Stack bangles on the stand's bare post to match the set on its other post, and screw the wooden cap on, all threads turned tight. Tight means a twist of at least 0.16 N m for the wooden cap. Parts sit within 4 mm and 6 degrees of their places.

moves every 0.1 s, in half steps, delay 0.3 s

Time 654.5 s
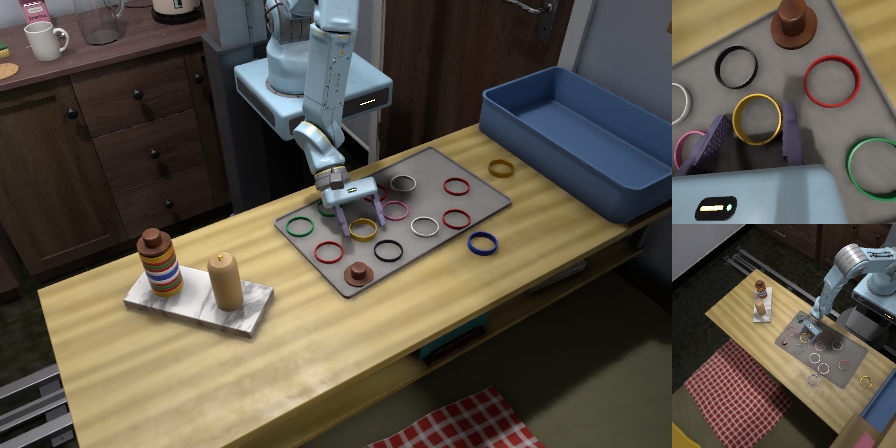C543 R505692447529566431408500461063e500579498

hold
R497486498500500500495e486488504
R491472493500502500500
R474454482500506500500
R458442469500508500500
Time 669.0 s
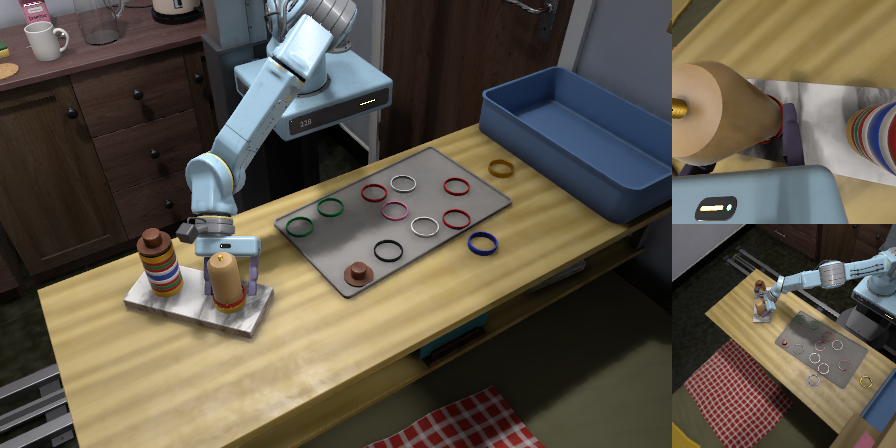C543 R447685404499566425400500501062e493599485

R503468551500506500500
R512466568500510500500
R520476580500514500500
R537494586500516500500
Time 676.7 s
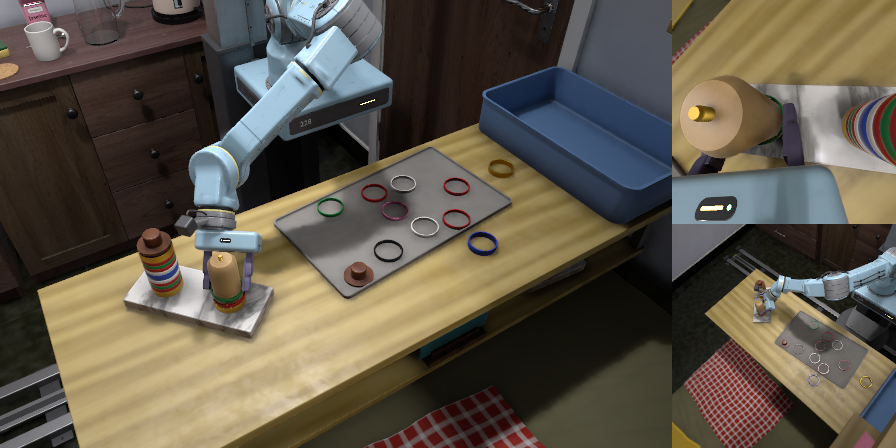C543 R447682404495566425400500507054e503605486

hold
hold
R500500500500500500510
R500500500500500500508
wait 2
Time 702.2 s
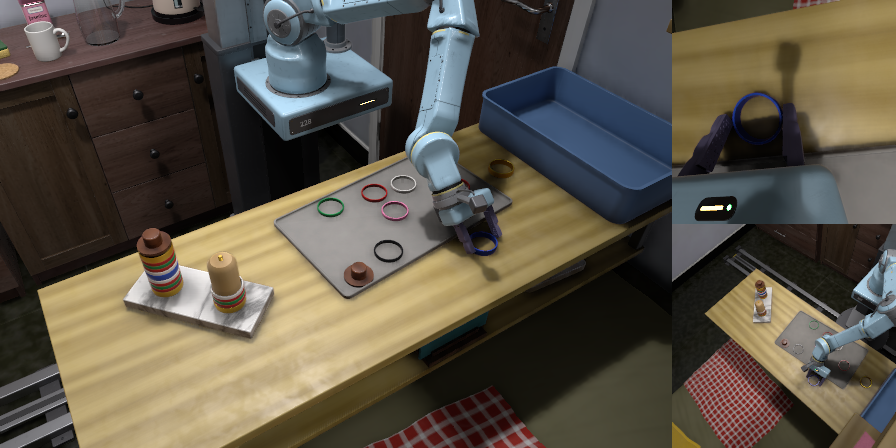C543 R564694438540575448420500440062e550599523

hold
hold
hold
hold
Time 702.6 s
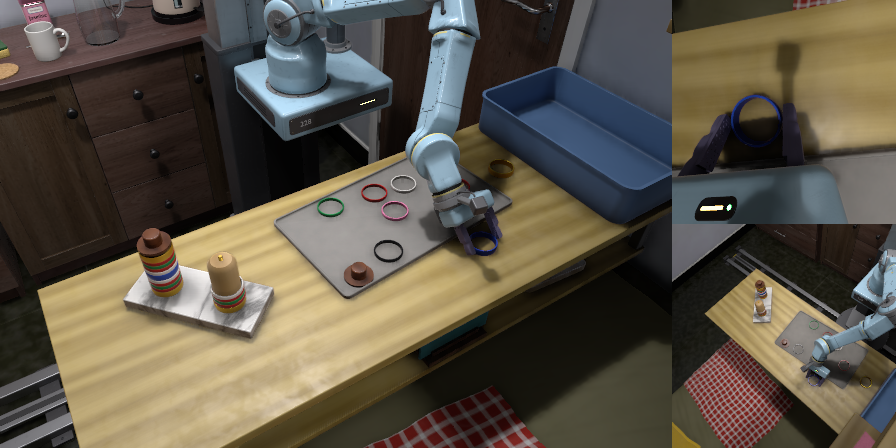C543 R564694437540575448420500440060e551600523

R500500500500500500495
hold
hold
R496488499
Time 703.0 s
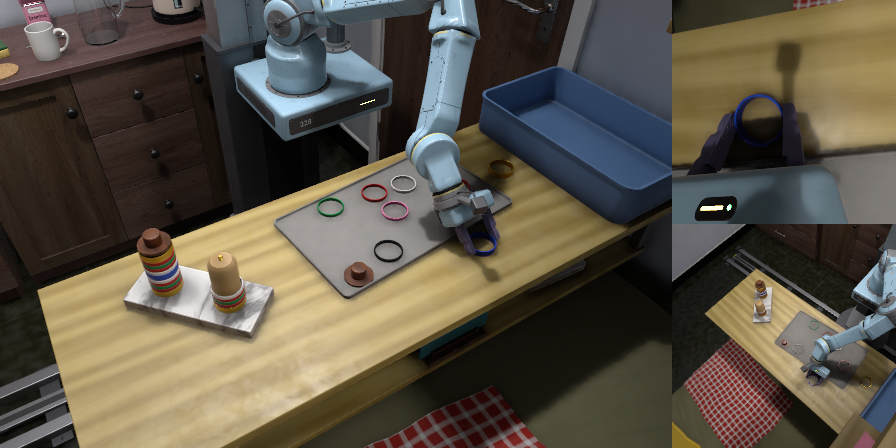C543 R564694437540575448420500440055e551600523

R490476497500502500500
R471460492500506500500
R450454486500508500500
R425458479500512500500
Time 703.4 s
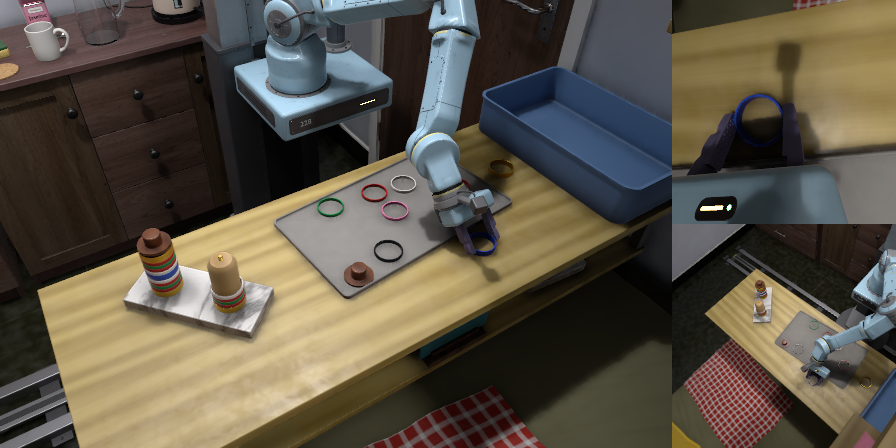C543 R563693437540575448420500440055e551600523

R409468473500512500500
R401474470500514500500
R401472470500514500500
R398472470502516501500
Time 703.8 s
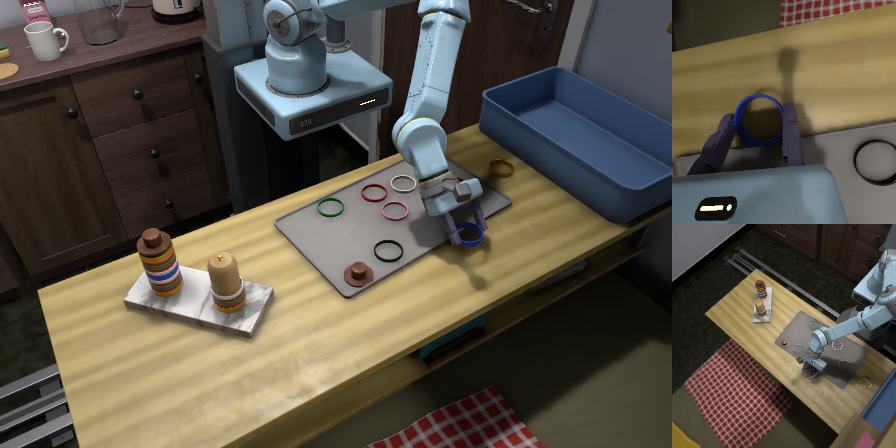C543 R550684433536575445416500446055e543590520

R398472470500516500500
R400474471500516500500
R402474473500514500500e460488473
R398472470500516500500
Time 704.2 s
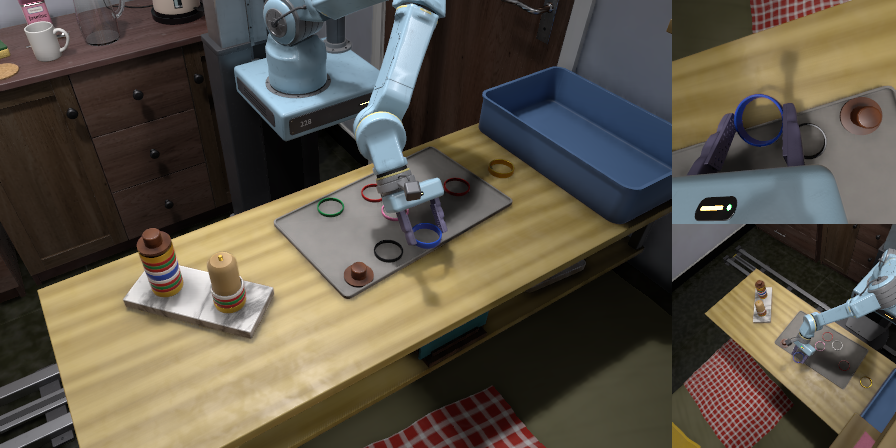C543 R531678427530576442411500454055e536586515

R400474471500516500500
R400474471499516502500
R397472472499516502500
R402472473500516500500
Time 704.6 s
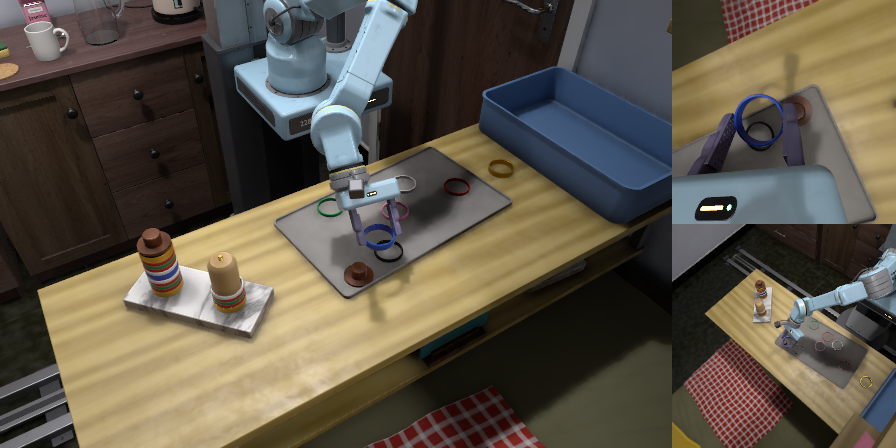C543 R509672421523575439406500465055e526583509

R402472473500516500500
R401472470500516500500
R400472471500514500500e452506474
R400474471500514500500e452510474
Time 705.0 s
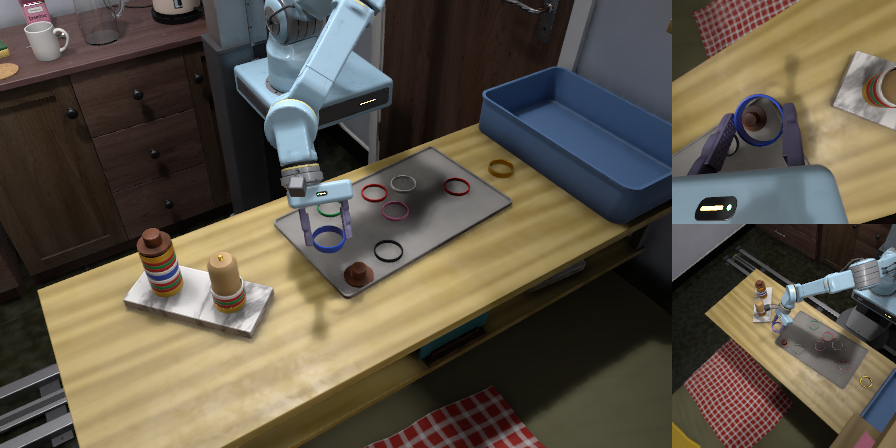C543 R487666415515575436403500477055e515581503

R403474471500514500500e449510474
R409474473500512500500e450510476
R422480479500508500500e458512479
R444496484499506502500
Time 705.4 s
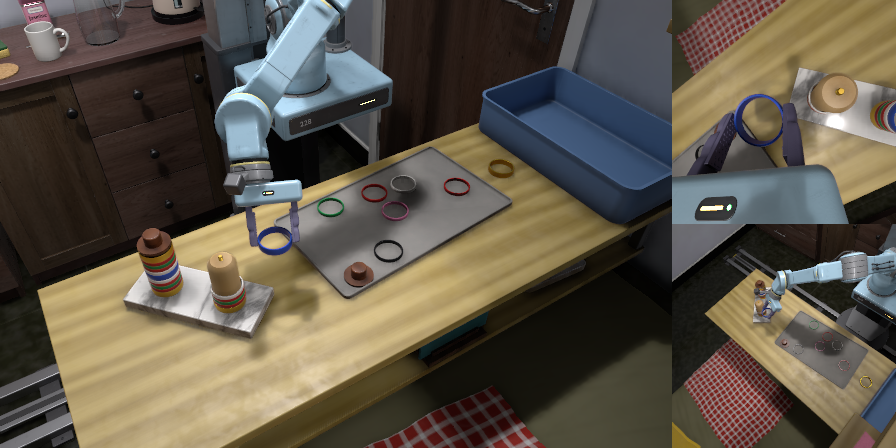C543 R466660408508576435401500488055e504582498

R465512490
R487516494500502500500
R496514499
R500510500
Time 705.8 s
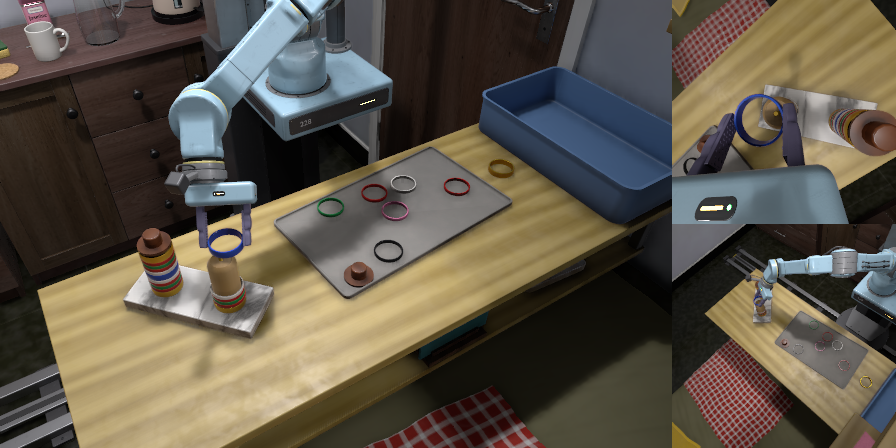C543 R448657403503575434400500495055e494585492

R500506500
hold
hold
R500508500
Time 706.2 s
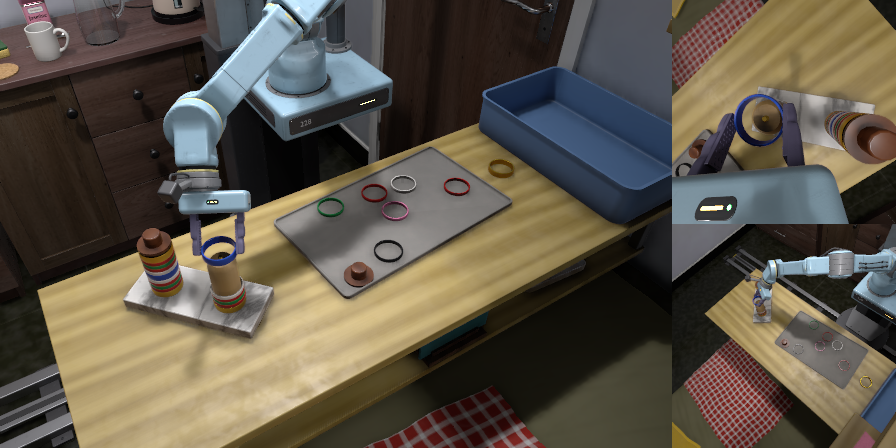C543 R447660403503576435400500496055e494586492

R499518502
R497522500
R500522500
R500526500
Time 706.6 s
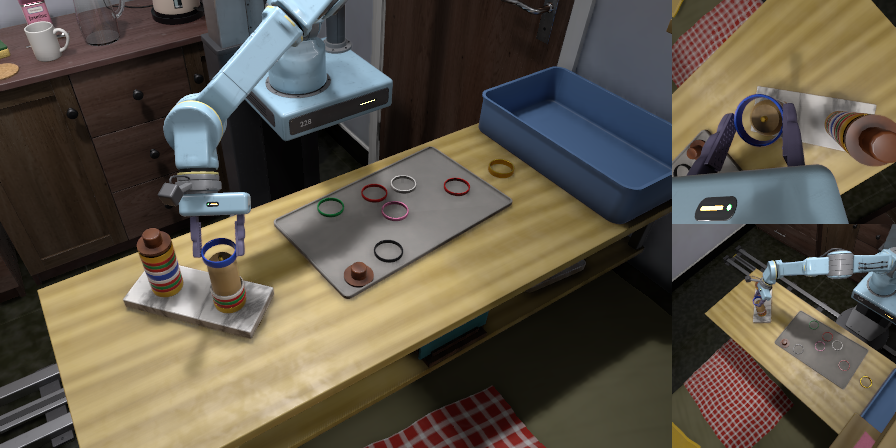C543 R447661403503576435400500496055e494587491

R500528500
R500538500
R500546500
R500542500
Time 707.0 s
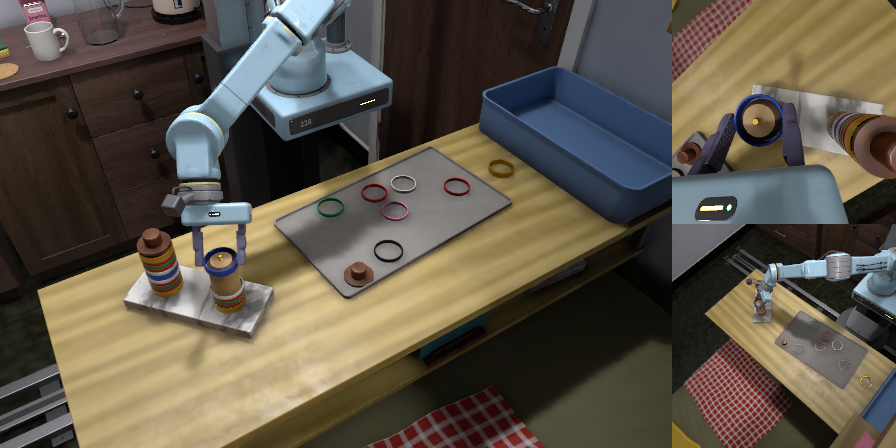C543 R447667403503576435400500496055e493589490

R500534500
R500520500
R500510500
hold
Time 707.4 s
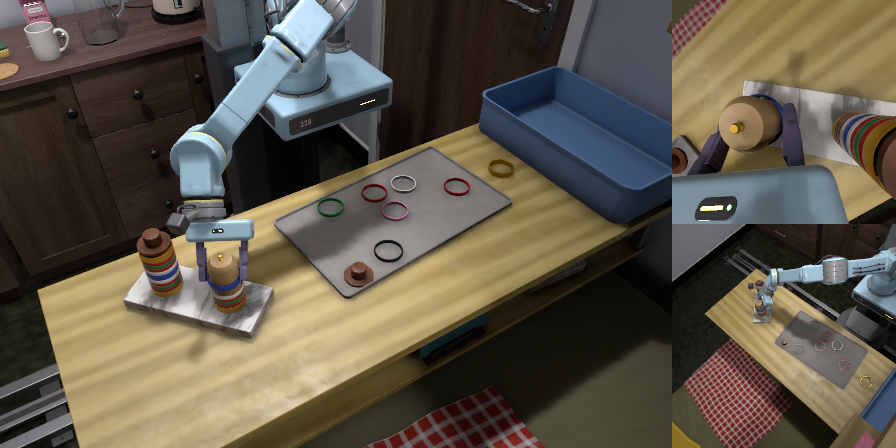C543 R447675403503576435400500496055e493594487

hold
hold
R500500500500500500510
R500500500500500500508
hold
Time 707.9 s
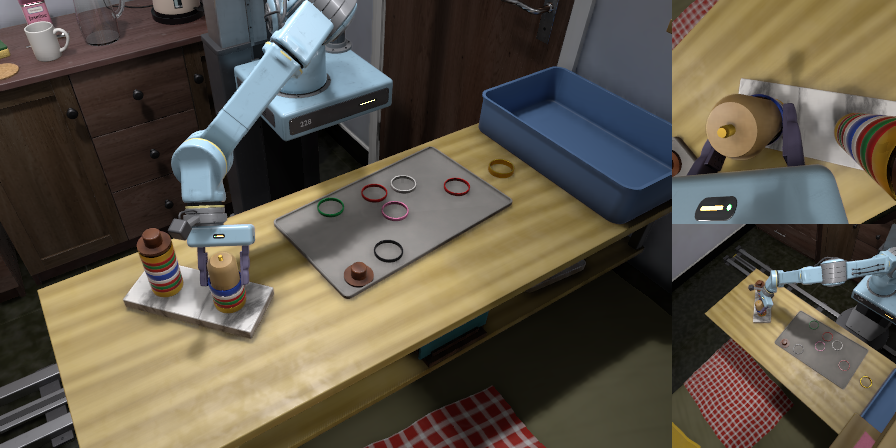C543 R447678403503576435400500496055e493596486

hold
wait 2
R497492508500498500500
R493484518500496500500
R496470537500490500500
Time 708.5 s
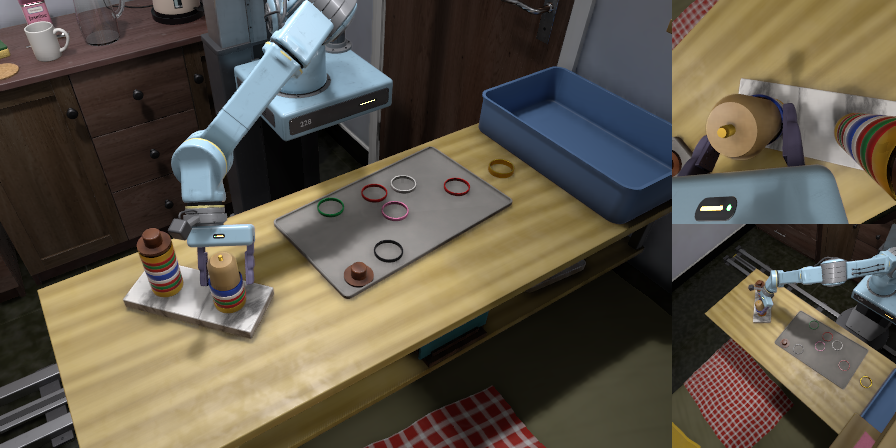C543 R447678403503576435400500496063e493596486

R502464555502486501500
R518466568502480501500
R538478571502476501500e511448534
R561494571502474501500e522456533
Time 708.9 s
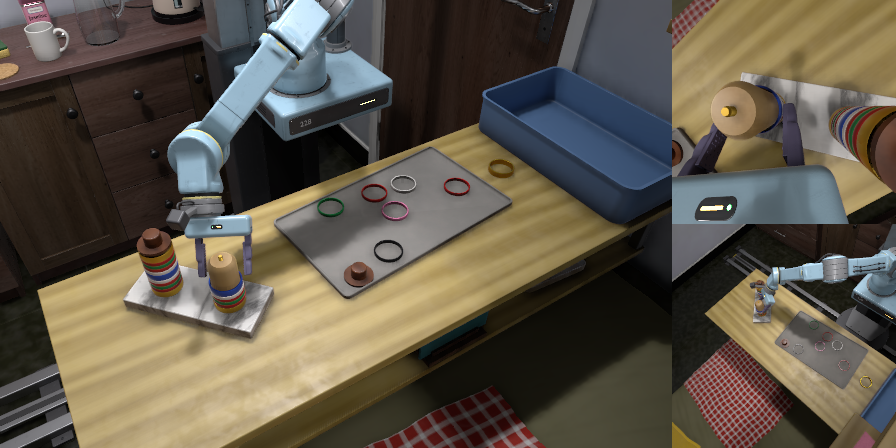C543 R446674407505576435400500492063e492591488

R577504574503472500500e525460533
R582510573503468500500
R582512571503468502500
R583512572503468502500
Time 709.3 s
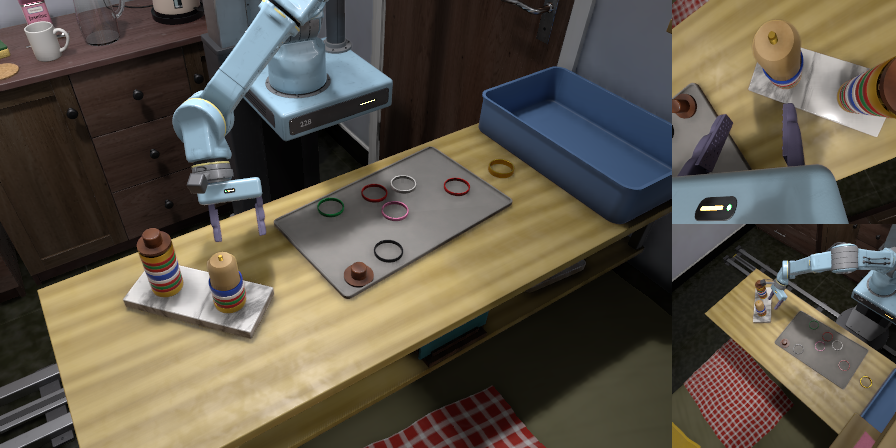C543 R453669422515576437403499476063e494580496

R587512574504466501500
R587512574503466500500
R585512573502466501500
R585512573502466501500
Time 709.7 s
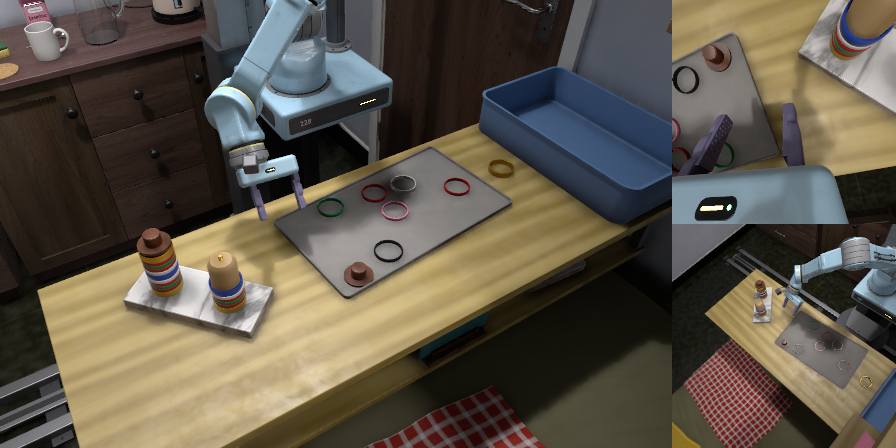C543 R471671438528577443411498454063e499572503

R584512575504468501500
R584510575504470501500
R585510576502470501500
R583510576502470501500
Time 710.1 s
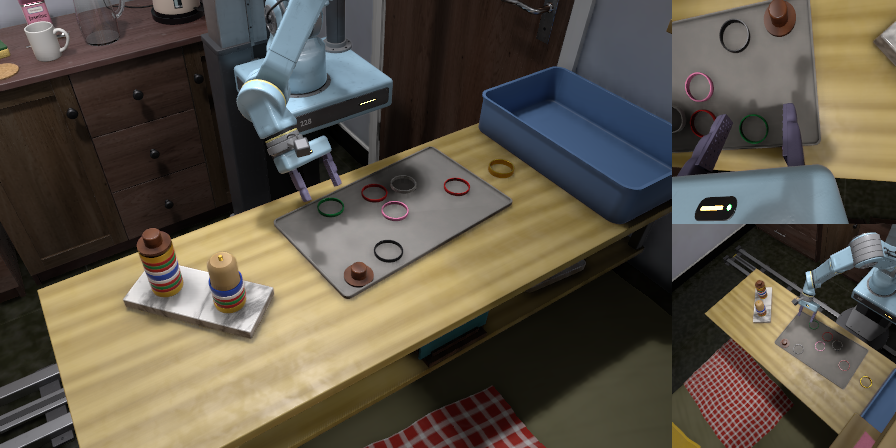C543 R489673454541578453426498433063e504567510

R581512575502472501500
R579512571503476500500e542498534
R573514563503480500500
R560522540502486501500
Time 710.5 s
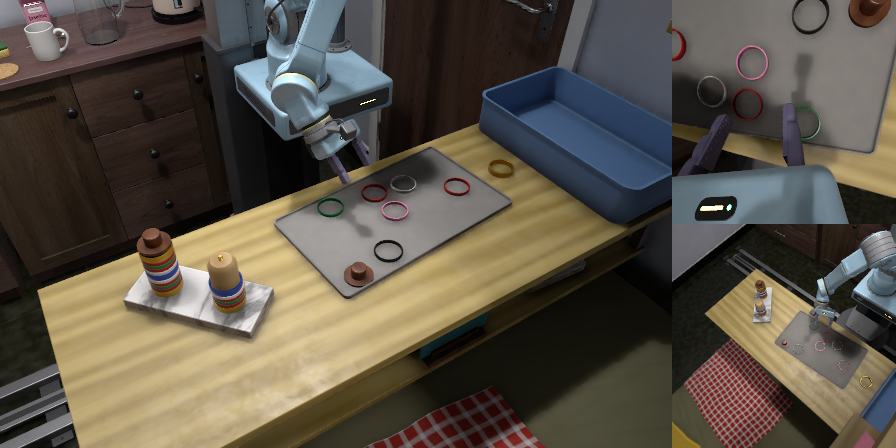C543 R509676473550580466445499416063e512563519

R545530518502492501500
R529528502
R515518497
R507510498
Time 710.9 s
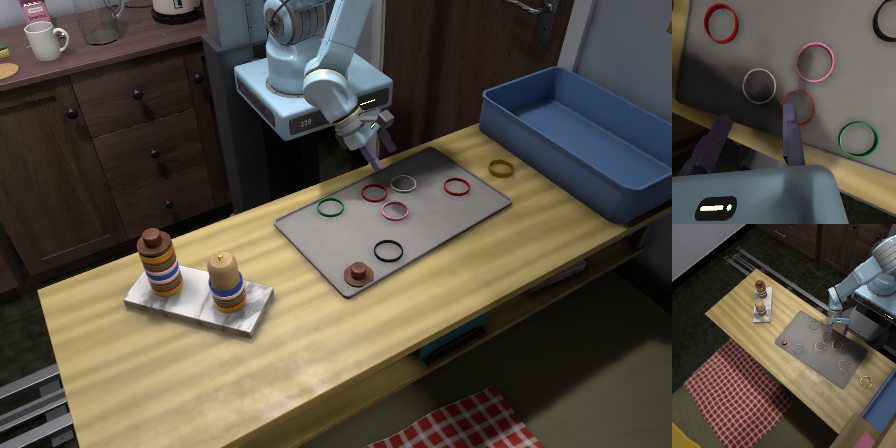C543 R522679484553580473456500410063e519564523

R504506498
hold
hold
hold
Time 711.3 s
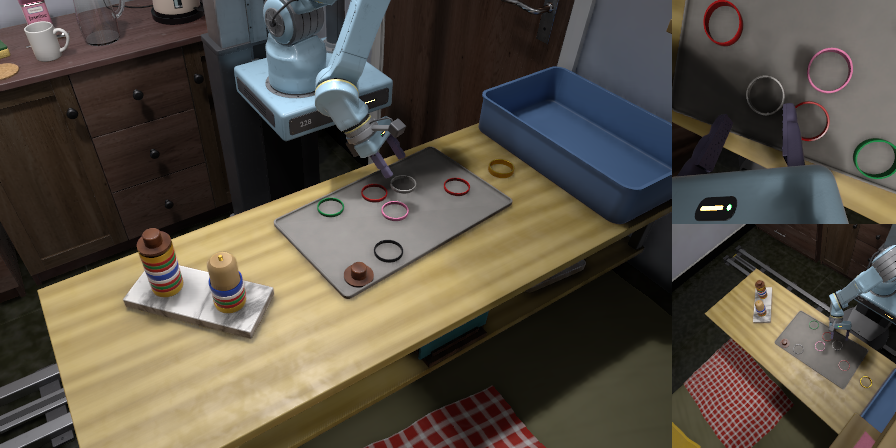C543 R527684484553581475457500410063e523568521

R505510497
R512520492
R519528489
R519528489
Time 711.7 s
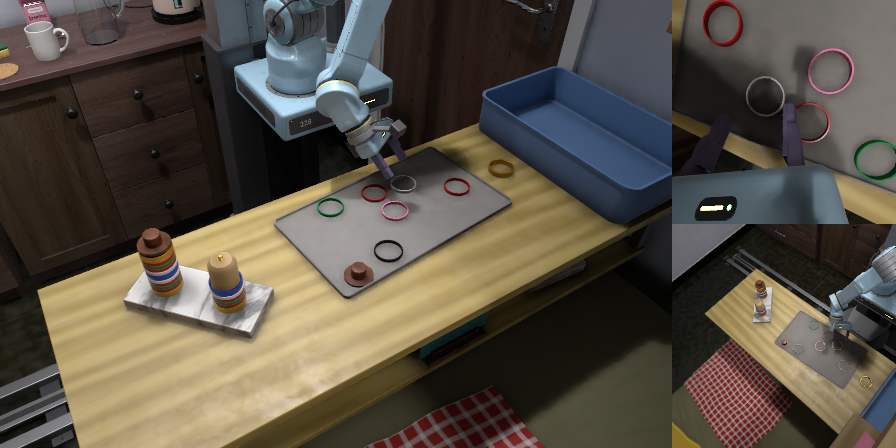C543 R527684484553581475457500410063e524569521

R517528491
R515524491
R509514495
R504506498
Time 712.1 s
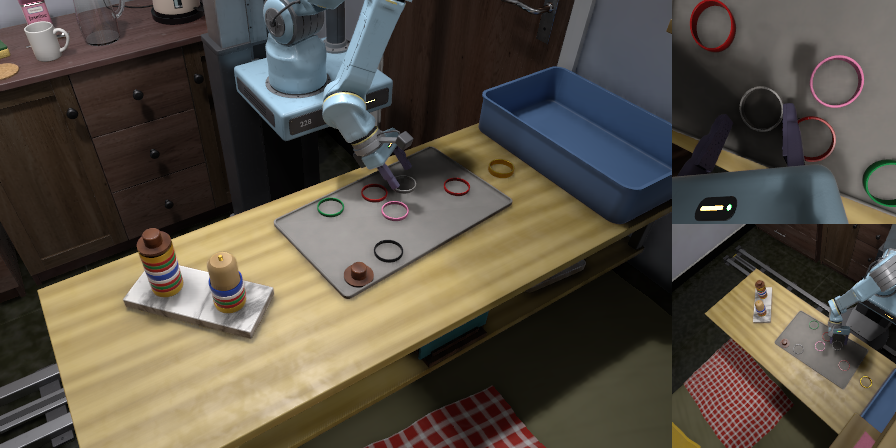C543 R531690481553581475457500410063e528574519

hold
hold
R500500500500500500489
hold
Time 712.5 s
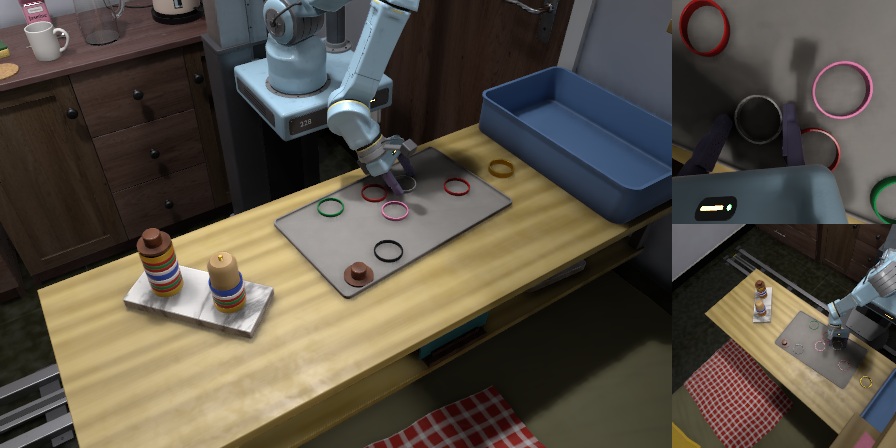C543 R532693481553581475457500410062e530578517

hold
R500500500500500500495
hold
hold
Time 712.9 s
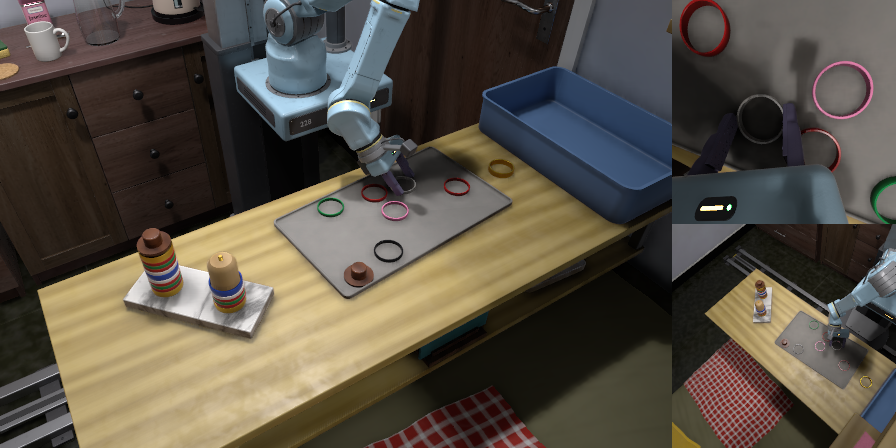C543 R532693481554581475457500410054e530578517

R497488498500502500500
R491472493500506500500
R473458479500512500500
R456452462500516500500
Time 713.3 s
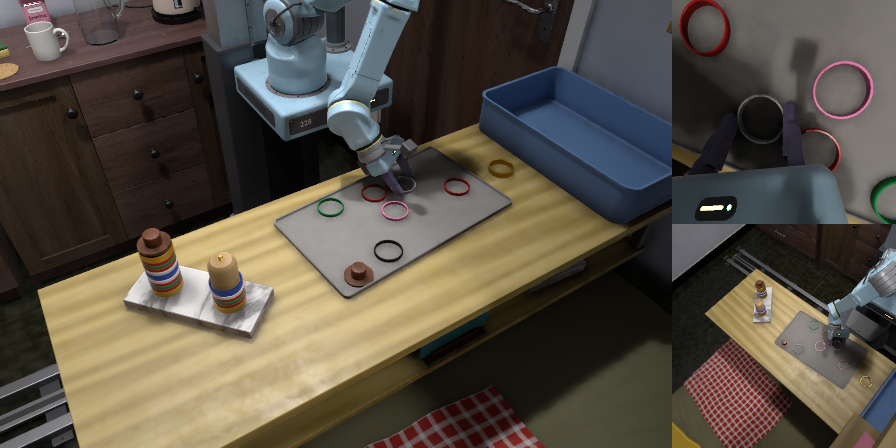C543 R532693481553581475457500410054e530578517

R438454443500522500500
R427462431500526500500
R422468428500526500500
R419468428500528500500
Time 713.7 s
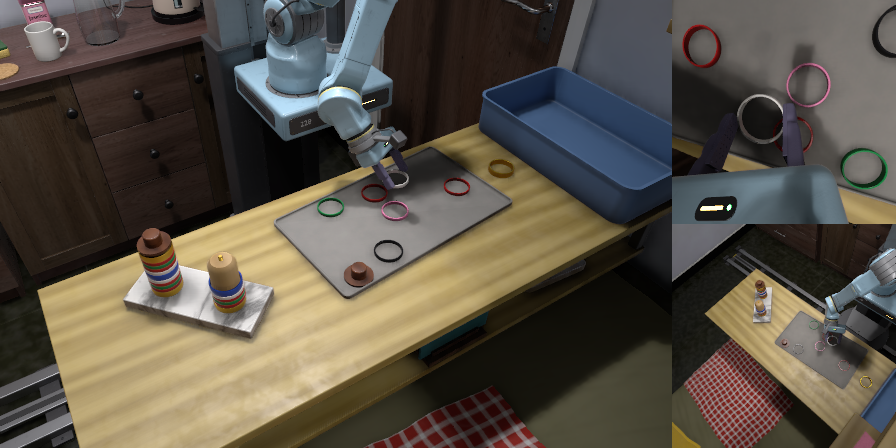C543 R525683474551581470448500414054e524571519

R421468429500530500500
R419468428499530502500
R421468429499530502500
R421468429500530500500
